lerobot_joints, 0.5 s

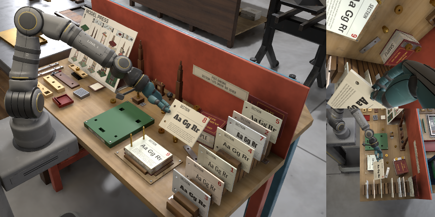R joints -44 25 -84 122 -35 6 -57, 396 -341 1099, -4 -99 -15, 69 9 -71, 0, tips 13 34 104, 18 45 105, 5 45 105. Torso joints 592. Base. Camera -235 -948 1765, 56 57 -60, 72 -69 3
{"j1.pos": -44.2, "j2.pos": 25.2, "j3.pos": -83.9, "j4.pos": 122.0, "j5.pos": -35.2, "j6.pos": 6.2, "j7.pos": -56.6, "grip.pos": 0, "thumb_x.pos": 13.2, "thumb_y.pos": 34.1, "thumb_z.pos": 103.9, "index_x.pos": 18.1, "index_y.pos": 44.6, "index_z.pos": 105.3, "middle_x.pos": 4.5, "middle_y.pos": 45.4, "middle_z.pos": 104.6, "t1.pos": 591.7, "forward.pos": 0.0, "left.pos": 0.0, "turn_left.pos": 0.0}

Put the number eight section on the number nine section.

{"j1.pos": -50.0, "j2.pos": 25.3, "j3.pos": -76.9, "j4.pos": 122.8, "j5.pos": -36.3, "j6.pos": 29.4, "j7.pos": -64.0, "grip.pos": 1, "thumb_x.pos": 18.0, "thumb_y.pos": 66.0, "thumb_z.pos": 85.1, "index_x.pos": 15.7, "index_y.pos": 21.9, "index_z.pos": 92.3, "middle_x.pos": 4.2, "middle_y.pos": 34.9, "middle_z.pos": 98.5, "t1.pos": 591.7, "forward.pos": 0.0, "left.pos": 0.0, "turn_left.pos": 0.0}
